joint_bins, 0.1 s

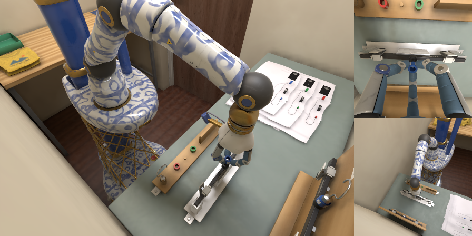R joints 0 38 16 78 -11 66 -52, 594 89 114, 0 -1 -100, 36 93 -1, 16, tips 0 -16 146, 13 7 146, -15 8 146. Torso joints 516. Base. Camera 710 -205 613, -50 44 -75, 68 74 -2

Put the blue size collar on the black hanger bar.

128 128 128 129 128 127 128 1 128 128 128 128 128 128 128 128 128 128 128 128 128
